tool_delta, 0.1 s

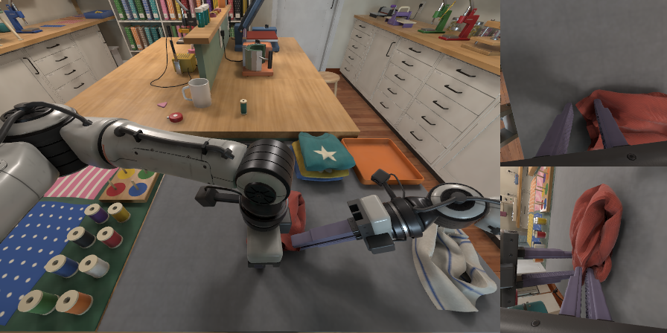R 104 395 160, -85 53 -1, 53 85 1, 7. L 19 420 150, 0 100 0, -2 0 100, 37. Base. Head 0 46. Camera 1257, 0 72 70, 100 0 0

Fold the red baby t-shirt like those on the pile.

R500500500 L500504501500500500486 B500500500 E500501
